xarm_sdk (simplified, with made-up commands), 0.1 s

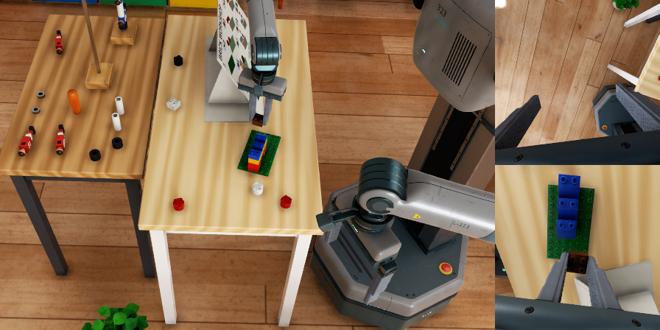R 476 -278 99, 1 0 -100, 69 -72 1, 30. L 634 370 404, 0 0 -100, 0 -100 0, 128. Base. Camera 1077 725 1365, -31 -53 -79, -89 44 5
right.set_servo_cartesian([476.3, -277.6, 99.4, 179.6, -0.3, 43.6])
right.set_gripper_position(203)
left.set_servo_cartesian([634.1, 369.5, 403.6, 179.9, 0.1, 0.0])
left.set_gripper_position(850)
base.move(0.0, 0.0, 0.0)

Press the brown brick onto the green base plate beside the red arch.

right.set_servo_cartesian([451.9, -274.1, 57.6, 179.9, 0.1, 47.1])
right.set_gripper_position(0)
left.set_servo_cartesian([634.4, 369.6, 403.4, 180.0, 0.2, 0.0])
